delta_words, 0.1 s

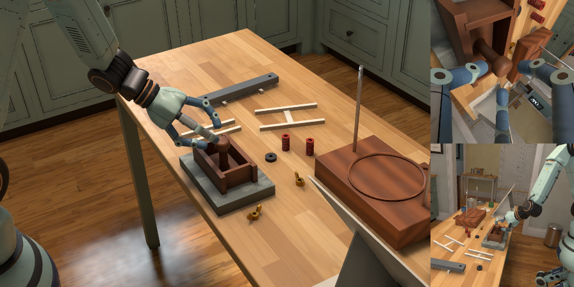R -64 654 964, 75 65 -8, 65 -76 -7, 44, tips 0 -29 146, 26 15 146, -26 15 147. Base. Camera 779, -5 57 82, 100 8 0

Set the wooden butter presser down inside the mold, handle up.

R left 24 up 31 away 2 tipaway 0 close 1t500500500i500500500m500500500 B500500500
